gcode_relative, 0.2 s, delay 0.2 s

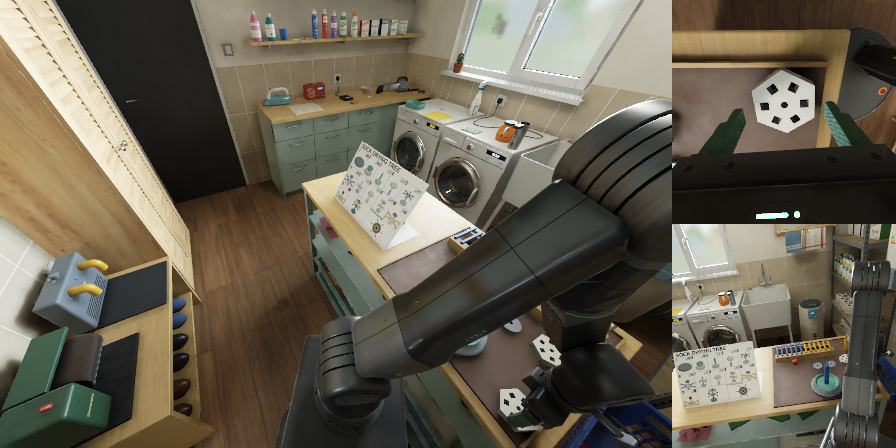R 78 -398 60, 0 0 -100, -65 76 0, 90. Base. Camera -88 8 712, 73 10 -68, 13 -99 0

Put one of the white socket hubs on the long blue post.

G91 G1 X-0.7 Y1.1 Z-16.7
